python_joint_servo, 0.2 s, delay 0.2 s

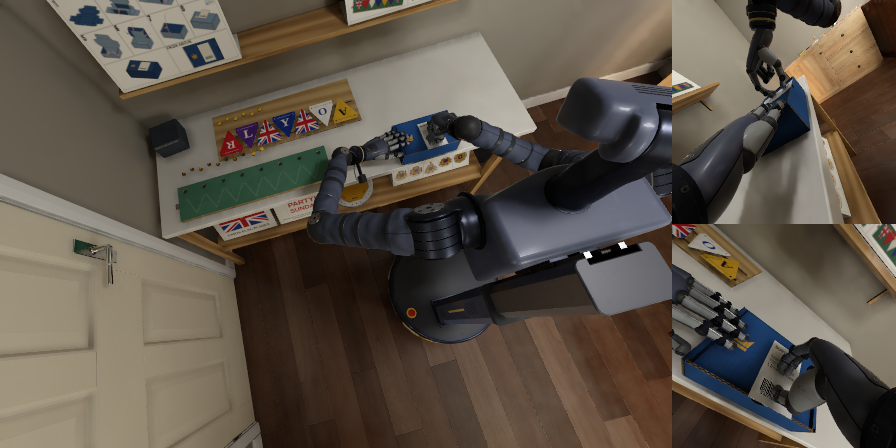R joints 29 12 -54 111 -1 -94 54, 488 -10 833, 6 1 -100, 100 1 6, 23, tips 15 32 122, 23 71 125, 6 69 125, -10 40 65, -21 39 58. L joints 34 48 -58 81 128 -48 -92, 495 162 761, 9 -43 -90, -16 88 -44, 30, tips 57 -103 74, 27 -143 97, 4 -154 101, -18 -145 97, -40 -122 86. Torso joints 680. Base. Camera -77 412 1806, 33 1 -94, -25 -96 -10
right.servo_j([0.511, 0.214, -0.935, 1.931, -0.024, -1.640, 0.947])
right.gripper.move(0.023)
right.move_thumb(0.015, 0.032, 0.122)
right.move_index(0.023, 0.071, 0.125)
right.move_middle(0.006, 0.069, 0.125)
right.move_ring(-0.010, 0.040, 0.065)
right.move_little(-0.021, 0.039, 0.058)
left.servo_j([0.597, 0.844, -1.009, 1.408, 2.232, -0.845, -1.601])
left.gripper.move(0.030)
left.move_thumb(0.057, -0.103, 0.074)
left.move_index(0.027, -0.143, 0.097)
left.move_middle(0.004, -0.154, 0.101)
left.move_ring(-0.018, -0.145, 0.097)
left.move_little(-0.040, -0.122, 0.086)
torso.move(0.680)
base.move(0.000, 0.000, 0.000)

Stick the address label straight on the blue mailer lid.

right.servo_j([0.508, 0.216, -0.937, 1.921, -0.024, -1.631, 0.947])
right.gripper.move(0.042)
right.move_thumb(0.014, 0.014, 0.126)
right.move_index(0.024, 0.072, 0.126)
right.move_middle(0.006, 0.072, 0.126)
right.move_ring(-0.010, 0.040, 0.067)
right.move_little(-0.021, 0.039, 0.060)
left.servo_j([0.616, 0.840, -1.040, 1.398, 2.196, -0.842, -1.565])
left.gripper.move(0.015)
left.move_thumb(0.055, -0.104, 0.074)
left.move_index(0.026, -0.140, 0.101)
left.move_middle(0.005, -0.146, 0.109)
left.move_ring(-0.017, -0.139, 0.103)
torso.move(0.679)
